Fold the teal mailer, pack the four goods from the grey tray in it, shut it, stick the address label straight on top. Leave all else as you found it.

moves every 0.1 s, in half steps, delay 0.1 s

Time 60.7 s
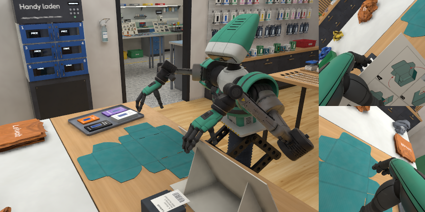C520 R488618568501600500404501472096t515488623i521606624m504606625r487607622l472604602e509591658 L535616466501600500596499527096t515512623i521394624m504394625r487393622l472396602e624620471

hold
R499518498 L500476500
R497546497 L500442500
R497576495 L496408509500502500500
R494592493499500502500 L488392526500504500500
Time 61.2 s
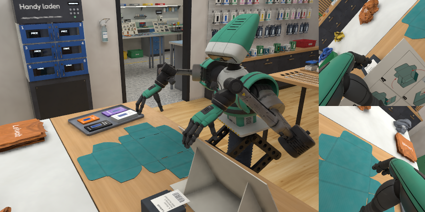C520 R488624567501600501404501472096t515488623i521606624m504606625r487607622l472604602e509593658 L535609466501600500596499527096t515512623i521394624m504394625r487393622l472396602e623616470

R496602493 L473404555499512504500
R497606495499500502500 L456436584500522506500
R499606496 L443472606500530508500e519360518
R498606499499500502500 L434494612503532510500e497386521
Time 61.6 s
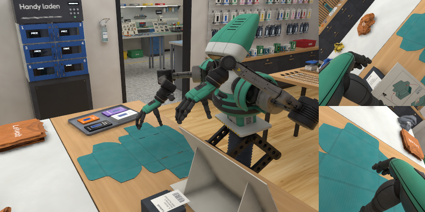C520 R487645566500600500404500472096t515488623i521606624m504606625r487607622l472604602e509601659 L529593478499600499599501517096t515512623i521394624m504394625r487393622l472396602e627587467

R499596498 L428516612503532510500
R499580498 L424530605503532510500
R500558500 L422544599503534512500
R500544500 L423554592503534512500
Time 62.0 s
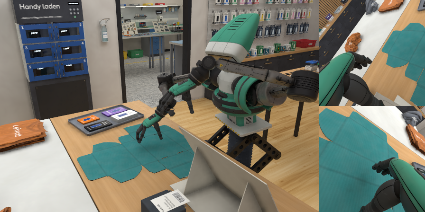C520 R487663565499600500404499472096t515488623i521606624m504606625r487607622l472604602e510609659 L514596499494600500600506495096t515512623i521394624m504394625r487393622l472396602e623565472

R500532500 L433554575503530510500
R500526500 L450542554502522508500
R500518500 L471524530502512506500
L489510513
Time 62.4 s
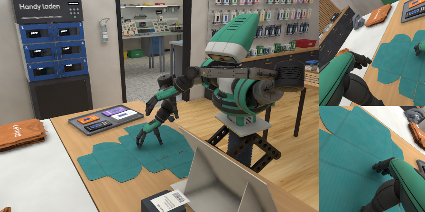C520 R487670566499600500404499472096t515488623i521606624m504606625r487607622l472604602e511613658 L502605513489599502597511477096t515512623i521394624m504394625r487393622l472396602e609556476

R502500499
hold
L500500500
hold
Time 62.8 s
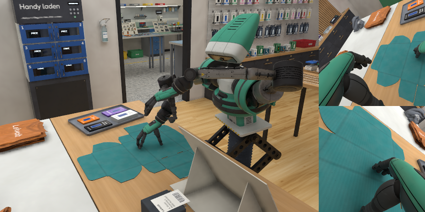C520 R487670566499600500404499472096t515488623i521606624m504606625r487607622l472604602e511613658 L501606514488599503596512477096t515512623i521394624m504394625r487393622l472396602e609556476

R500506500
R500512500
R500512500
R502510501
R508510506502498499500
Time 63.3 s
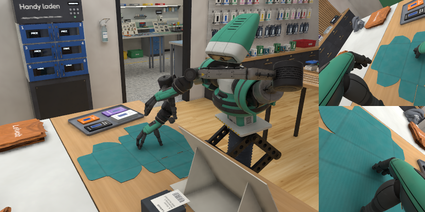C520 R487671565498600499404498472096t515487623i521606624m504606625r487607622l472604602e511613658 L502606514488599503596512477096t515512623i521394624m504394625r487393622l472396602e609556475

R516510512501494498500
R526510520499488498500
R534510526500486500500
R537510530502486499500
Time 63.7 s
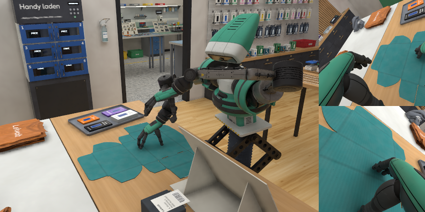C520 R489671567498600499405498469096t517490624i521606624m504608625r487607622l472604602e512613661 L501606513488599503596512477096t515512623i521394624m504394625r487393622l472396602e609556475

R534512526502488499500t498497499
R526512520500490500500
R518508514500492500500t497496499
R511496510m500498501
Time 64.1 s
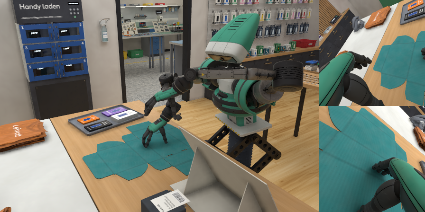C520 R495671571498600499408498461096t516490624i521606624m504607625r487607622l472604602e514612668 L501606514488599503596512477096t515512623i521394624m504394625r487393622l472396602e609556475

R505476505t497496499
R496442501t498497499
R490410501t501500500
R481394507t501501501m500501500
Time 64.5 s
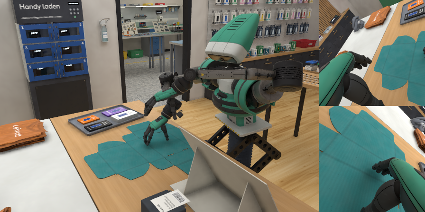C520 R496666572499600499409498459096t514486622i521606624m504606626r487607622l472604602e513610669 L501606514488599503596512477096t515512623i521394624m504394625r487393622l472396602e609556475

R476394512
R476414512
R482440511502500499500m500500499
R491470504
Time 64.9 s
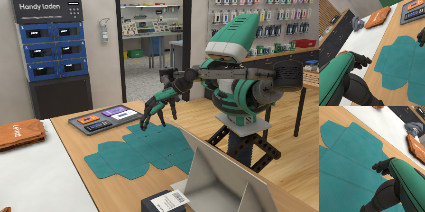C520 R491646574498600499409498459096t515487623i521606624m504606626r487607622l472604602e513601671 L501606514488599503596512477096t515512623i521394624m504394625r487393622l472396602e609556475

R496488501
hold
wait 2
Li499500500m500509500r500502501
Li497500500m500530494r500525500l501510505
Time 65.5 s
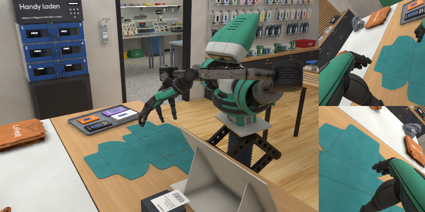C520 R490642575498600500409498459096t515487623i521606624m504606625r487607622l472604602e513599671 L501606514488599503596512477096t515512623i521394624m504394625r487393622l472396602e609556475

Li495500500m501552474r501555484l504540505
Lm502549454r502558458l507562483
Li497500500m502528458r502536447l506550456
Ll503522457
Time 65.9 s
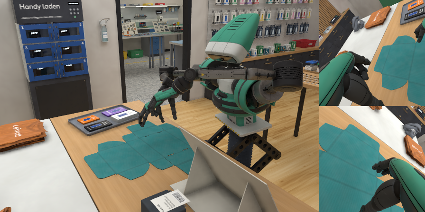C520 R490642575499600500409498459096t515487623i521606624m504606625r487607622l472604602e513599671 L501606514488599503596512477075t515512623i517396624m505448598r488449603l476440605e609556475

Ll500501475
Lr500500496l500500494
Ll501500498
Ri499500500m500492501r500498500 Ll501500498
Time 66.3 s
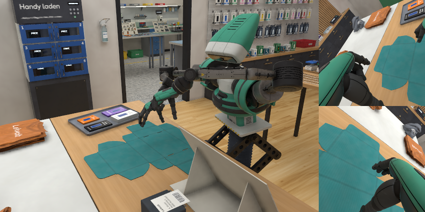C520 R490642575499600500409498459096t515487623i521606624m504606625r487607622l472604602e513599671 L501606514488599503596512477072t515512623i515395624m506456575r490460566l479462562e609556475

Ri497500500m500470494r500475500l501490505
Ri495500499m501447474r501445484l504460505
Rm502450453r502442458l507438483
Rm502472458r502464448l506450456
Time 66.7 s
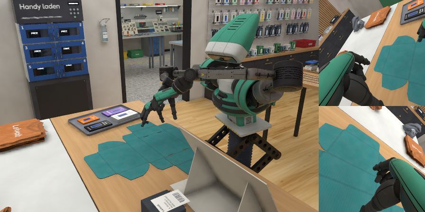C520 R490642575499600500409498459075t515487623i516603625m505551598r488551603l476560605e513599671 L501606514488599503596512477072t515512623i515395624m506456575r490460566l479461560e609556475

Ri499503499r501489464l503478457
Rr501499485l500499478
Rl500500494
Rl501500498
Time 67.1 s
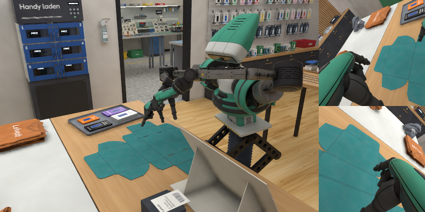C520 R490642575498600500409498459072t515488623i516605624m506544575r490540567l478539563e513599671 L501606514488599503596512477072t515512623i515395624m506456575r490460566l479461560e609556475

Rr500500499l501500498 B497496504
B491489510
Rl500500498 B485481517
B479474522
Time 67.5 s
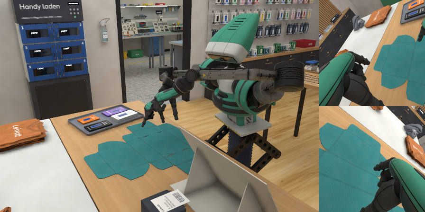C520 R491643575499600500409499458072t515488623i516606624m506543575r490540566l479539561e512599672 L504606514489599503597512478072t515512623i515395624m506456575r490460566l479461560e611556478

B475468528
B471462532
B469459536
B466456538
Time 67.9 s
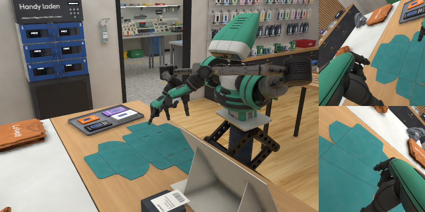C520 R501642583499600500414499450072t515488623i516606624m506543575r490540566l479539560e513599682 L519606524488599502598512487072t515512623i515395624m506456575r490460566l479461560e630556498

B465455540
B466455539
B467457537
B470460534
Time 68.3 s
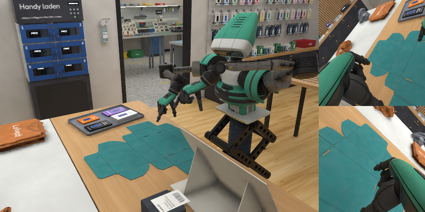C520 R510642592498600499419498442072t515488623i516606624m506543575r490540566l479539560e512599689 L533605534488599500599512497072t515512623i515395624m506456575r490460566l479461560e644556516

B473465530
B478472525
B483479519
B489486513
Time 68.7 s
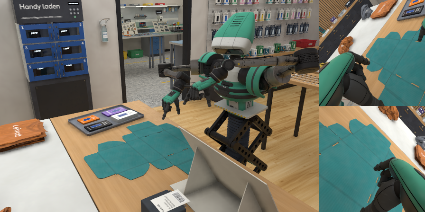C520 R517642600499600499424498435072t515488623i516606624m506543575r490540566l479539560e510599698 L545605545488599499599512505072t515512623i515395624m506456575r490460566l479461560e659556539

hold
hold
hold
hold
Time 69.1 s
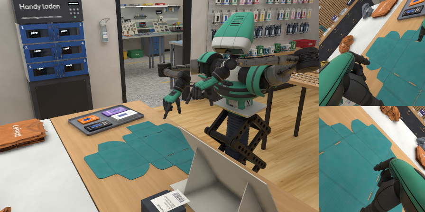C520 R517642601499600499425498434072t515488623i516606624m506543575r490540566l479539560e510599699 L546606546488599499599512506072t515512623i515395624m506456575r490460566l479461560e660556541

hold
hold
Le500512494
Le499532482
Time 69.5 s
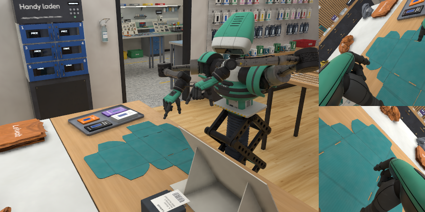C520 R517642601499600499425498434072t515488623i516606624m506543575r490540566l479539560e510599699 L546606546488599499599512506072t515512623i515395624m506456575r490460566l479461560e660556541

Le497548474
Le497550474
Le494550477
Le493544481
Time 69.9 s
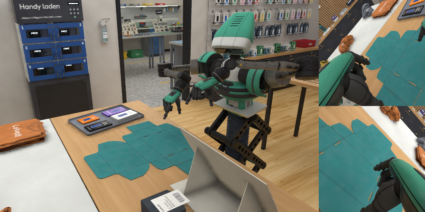C520 R517642601499600499425498434072t515488623i516606624m506543575r490540566l479539560e510599699 L546606546488599499599512506072t515512623i515395624m506456575r490460566l479461560e660566536

Le494544483
Le492540486
Le495538487
Le491532490
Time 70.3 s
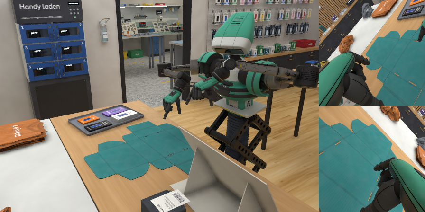C520 R517642601499600499425498434072t515488623i516606624m506543575r490540566l479539560e510600699 L546606545488599499599512506072t515512623i515395624m506456575r490460566l479461560e659573533

L501500502e491534490
Le489534490
Le492530492
Le490528492
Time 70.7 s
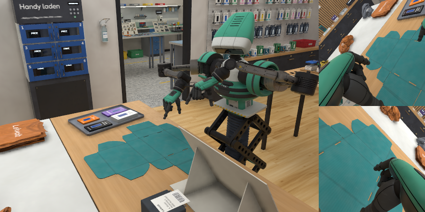C520 R517642601499600499425498434072t515488623i516606624m506543575r490540566l479539560e510599699 L546606546488599499599512506072t515512623i515395624m506456575r490460566l479461560e656581531

hold
hold
hold
hold
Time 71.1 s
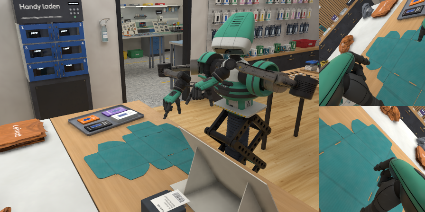C520 R517642601499600499425498434072t515488623i516606624m506543575r490540566l479539560e510599699 L546606546488599499599512506072t515512623i515395624m506456575r490460566l479461560e656583531

hold
R502500499
R506502498497502497500
R512504497494504491500
R517506495490506484500
R525506492488508478500e502506506
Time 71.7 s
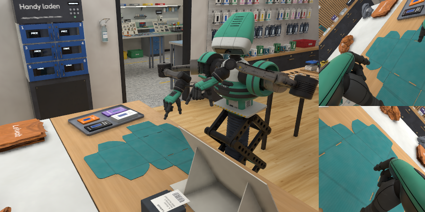C520 R519643600502600497424500435072t515488623i516606624m506543575r490540566l479539560e510601700 L546606546488599499599512506072t515512623i515395624m506456575r490460566l479461560e656583531

R532506488484512471500e502506508
R540506487481516466500e503508510
R546506486479520458500e503516512
R550504487477522452500e504518514
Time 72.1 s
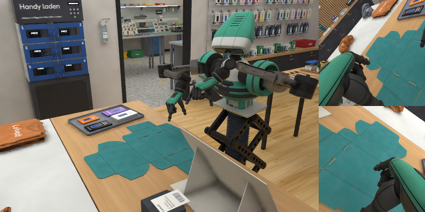C520 R525644598519597486420507441072t515488623i516606624m506543575r490540566l479539560e511602701 L546606546488599499599512506072t515512623i515395624m506456575r490460566l479461560e656583531

R554500486478526446500e505518517
R558494485478530440500e505520519
R560486484478532431500e507520519
R560482486478536425500e508522523
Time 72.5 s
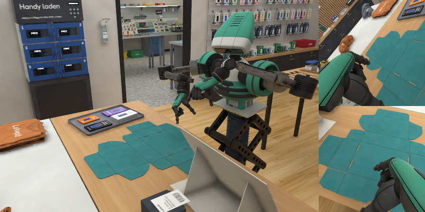C520 R539643593551578463417533455072t515488623i515606624m506543575r490540566l479539560e512607705 L546606546488599499599512506072t515512623i515395624m506456575r490460566l479461560e656583531

R559472487481540418500e508522525
R555466488483544411500e509524527
R549460489487546404500e511526526
R542456493492546397500e512524530
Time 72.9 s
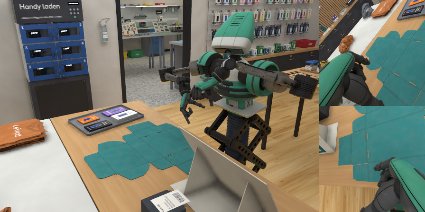C520 R551636589569535437437572471072t515488623i515606624m506543575r490540566l479539560e513611710 L546606546488599499599512506072t515512623i515395624m506456575r490460566l479461560e656583531

R532450496495546392500e514522531
R522450498499546386500e515522533
R511448501504546381500e517520533
R501450504507544376500e517520533
